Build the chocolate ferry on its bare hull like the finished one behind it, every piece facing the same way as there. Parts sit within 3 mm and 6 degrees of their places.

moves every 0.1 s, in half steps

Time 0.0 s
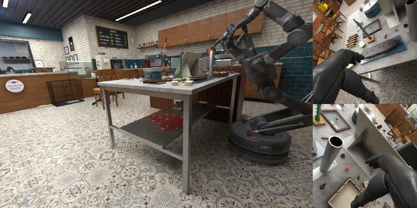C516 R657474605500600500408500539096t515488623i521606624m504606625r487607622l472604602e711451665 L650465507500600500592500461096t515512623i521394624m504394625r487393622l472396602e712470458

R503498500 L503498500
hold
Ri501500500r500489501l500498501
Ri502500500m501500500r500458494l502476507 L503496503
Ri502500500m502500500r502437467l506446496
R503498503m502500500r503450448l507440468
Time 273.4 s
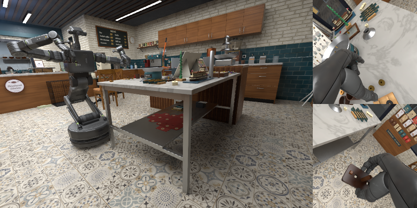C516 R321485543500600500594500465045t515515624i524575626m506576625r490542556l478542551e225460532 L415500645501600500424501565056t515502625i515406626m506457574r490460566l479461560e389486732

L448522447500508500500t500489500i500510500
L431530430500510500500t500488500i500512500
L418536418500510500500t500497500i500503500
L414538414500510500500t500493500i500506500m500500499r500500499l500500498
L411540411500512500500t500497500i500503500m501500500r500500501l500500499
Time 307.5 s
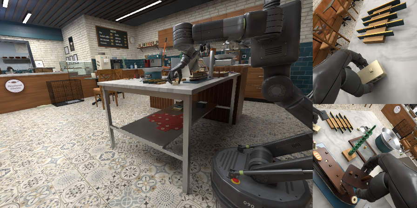C516 R604485551500600500405500531045t515515624i524575626m507575625r490542556l478542551e700460566 L535533493500600500600500491038t515481624i524428626m507427626r490460566l478461560e535473416

Lt500495499i499503499m500505499r500500499l501499499
Lt501490498i499505499m500507498r500500497l501500497
Lt501488498i499506499l501500497
Lt501488498i499506499m500506499r500500497l501500497
Lr500500497l501500497
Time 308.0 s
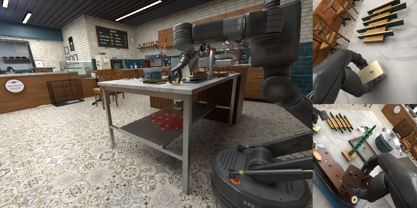C516 R604485551500600500405500531045t515515624i524575626m507575625r490542556l478542551e700460566 L535533493500600500600500491036t515480624i524429625m507429625r491460562l479461556e535473416

hold
Li500506499r500500497l500500498
hold
R501496499 Lm499506498r499499497l500499498
R509496511500506500500
R517492528500514500500
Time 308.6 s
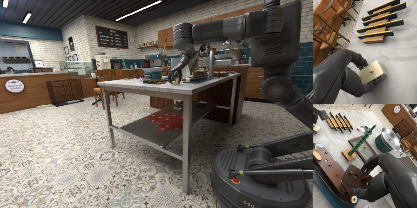C516 R605485552500600500405500532045t515515624i524575626m507575625r490542556l478542551e700460566 L535533493500600500600500491035t515480624i524429625m506430625r490459558l479460553e535473416

R530488555500526500500 Lr500499499l500499499
R541484576500536500500
R546486581500540500500
R541492573500536500500 Lr500499499l500499499
R528504549503524500500
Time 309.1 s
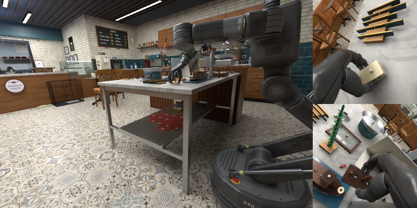C516 R613483569500600499418500557045t515515624i524575626m507575625r490542556l478542551e708461564 L535533493500600500600500491035t515480624i524429625m506430625r490458556l478459551e535473416

R516512527501512499500 L500496497
R507510507501504499500t502513498i500494499m499495499 L500488497
L500476497
R500498497 L503460500500504500500
L507448504500508500500
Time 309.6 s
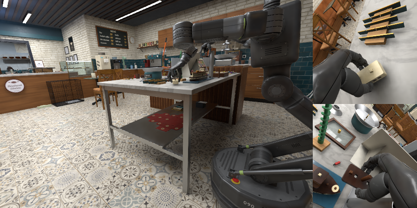C516 R616485573501600500421500562045t516515624i524575626m506576625r490542556l478542551e709462564 L535529493500600500600500490035t515480624i524429625m506430625r490458556l478458551e535471416

L524432515500516500500
L543420530500520500500e507458524
Rt500512499 L566422547500524500500e515456545
L580430558501526499500e522460561
L590440562501528499500e529468570
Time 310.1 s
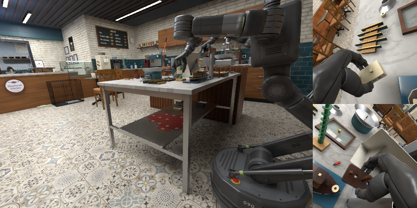C516 R616485573501600500421500562045t516515625i524575626m506576625r490542556l478542551e709462564 L547512503500600500596500473035t515480624i524429625m506430625r490458556l478458551e537462424

L591446567500526500500e534470572
L594456567500526500500e539476574
L596464568500526500500e546482579
L600474569501528499500e551488577
L599482571501528499500e555492576
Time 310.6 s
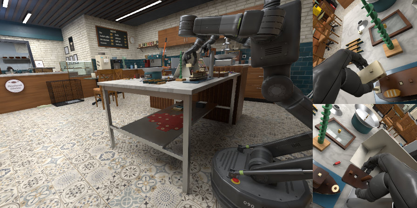C516 R615485574501600500421500562045t515515625i524575626m506576625r490542556l478542551e709462564 L570502521500600500588500452035t515480624i524429625m506430625r490458556l478458551e547456443

L597492569501526499500e558494570
L593500565500524500500
L576514551503522500500
L554530536503516500500
L526534517501508499500
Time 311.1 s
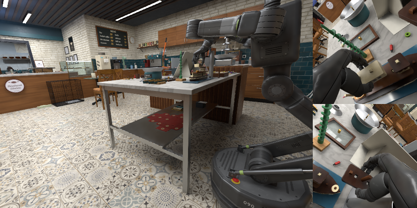C516 R616485574501600500421500562045t515515625i524575626m506576625r490542556l478542551e709462564 L591505536501600500577500436035t515480624i524429625m506430625r490458556l478458551e559457457

L510528504
L501516499
L500504497
hold
hold
L499498496501500501500
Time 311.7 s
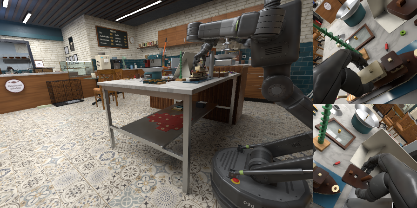C516 R615485573501600500421500562045t515515625i524575626m506576625r490542556l478542551e709462564 L592509537501600500576499435035t515480624i524429625m506430625r490458556l478458551e560460458

Rt499512498 L498504493
L498508493500500503500
L500508494500500503500
L501506496
L501506496
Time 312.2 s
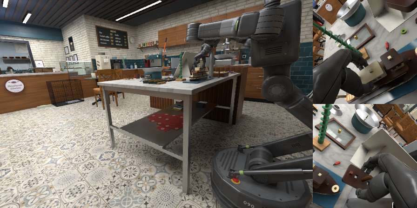C516 R615485573501600500421500562045t514515624i524575626m506576625r490542556l478542551e709462564 L592511537499600500576501435035t515480624i524429625m506430625r490458556l478458551e560461458

L500506497
L500506497
Rt502512499 L500506497
L500504497
hold
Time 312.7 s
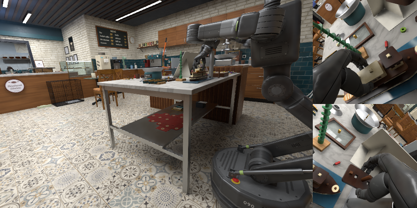C516 R615485573501600500421500562045t515515624i524575626m506576625r490542556l478542551e709462564 L592513537499600500576501435035t515480624i524430625m506430625r490458556l478458551e560462458

hold
Lt500491499i499504499m500504499r500499500
Lt500497500i500501500m500501500
L500496497t500501500i500499500m500499500r500501500
L500494497t500501500i500499500m500499500r500501500
L500488497t500502500i500498500m500498500
L500476497t500502500i500498500m500498500
L500458497500502500500t500505500i500494500m500494500r500500501l500501501e501474499
